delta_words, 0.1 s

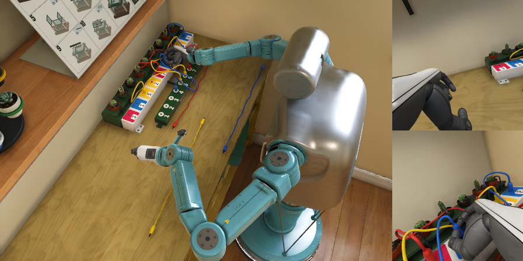R -153 1164 1236, -86 43 -27, -28 3 96, 1, tips 18 36 106, 19 58 109, 7 46 63. L -166 1097 675, -6 91 40, 99 10 -8, 28, tips 16 -17 107, 16 -77 107, 7 -44 74. Base. Camera 2035, 0 81 58, 100 0 0

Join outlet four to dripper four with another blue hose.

R right 4 down 7 tipaway 2 tipright 5 close 1t502519488i504481486m500500500 L left 1 away 1 tipaway 0 close 1t500500499i500500500 B500500500
